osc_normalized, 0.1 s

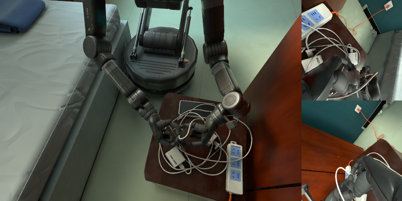R 680 222 521, 5 100 4, 92 -3 -40, 0, tips 20 37 106, 19 56 109, 6 45 63, -10 43 56, -22 42 51. L 665 223 491, 15 -96 -24, -59 -28 75, 35, tips 1 -18 123, 26 -65 126, 6 -71 127, -10 -43 56, -22 -42 51. Camera 887 205 1147, -47 -18 -87, -22 97 -8

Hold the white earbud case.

[-0.003, 0.002, 0.000, 0.000, 0.000, 0.000, 1.00, 0.000, 0.000, 0.000, 0.000, 0.000, 0.000, 0.000, 0.000, 0.000, 0.000, 0.000, 0.000, 0.000, 0.000, 0.000, 0.002, 0.006, -0.001, 0.037, -0.007, -0.031, 0.57, 0.000, 0.000, 0.000, 0.002, 0.008, -0.003, 0.000, 0.000, 0.000, 0.000, 0.000, 0.000, 0.000, 0.000, 0.000]
